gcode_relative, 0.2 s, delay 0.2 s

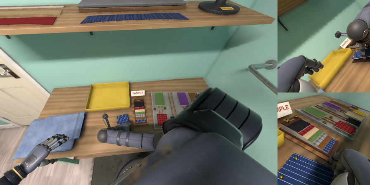R 391 -161 33, 35 -18 -92, -44 -90 1, 50, tips 16 2 124, 14 90 125, 6 45 63, -10 43 56, -22 42 51. L 451 176 190, 18 -46 -87, -30 81 -50, 96, tips 15 12 123, 21 -106 124, 4 -106 125, -13 -107 122, -28 -104 102. Base. Head -42 52. Camera 106 -50 796, 46 -41 -79, -67 -74 0

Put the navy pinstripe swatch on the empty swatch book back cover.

T1 G91 G1 X1.8 Y2.1 Z-0.3 A0.0 B0.1 C2.3 S35.0
